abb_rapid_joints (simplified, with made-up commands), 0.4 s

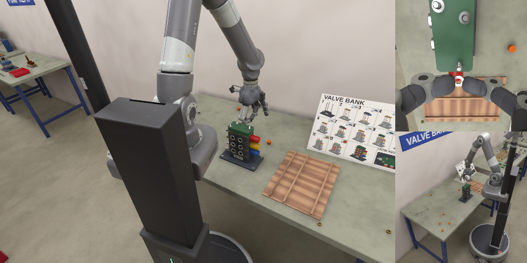R joints 3 21 -20 131 5 34 -26, 429 -143 245, 0 -1 -100, 96 -29 0, 7, tips 0 -19 158, 30 95 176, 0 11 160, -30 95 176. Torso joints 938. Base. Camera -457 -360 860, 71 40 -59, 41 -90 -12
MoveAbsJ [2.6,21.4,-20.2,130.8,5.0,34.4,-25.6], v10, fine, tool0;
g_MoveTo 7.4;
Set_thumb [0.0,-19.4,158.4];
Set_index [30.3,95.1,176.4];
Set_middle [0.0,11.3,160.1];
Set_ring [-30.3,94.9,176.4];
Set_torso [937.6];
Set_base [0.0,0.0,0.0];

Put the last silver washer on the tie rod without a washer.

MoveAbsJ [3.0,22.1,-19.5,130.5,5.9,34.1,-25.9], v20, fine, tool0;
g_MoveTo 0.0;
Set_thumb [0.0,-13.9,155.8];
Set_index [30.3,94.9,176.5];
Set_middle [0.0,3.2,155.9];
Set_ring [-30.3,94.7,176.5];
Set_base [0.1,0.0,0.0];
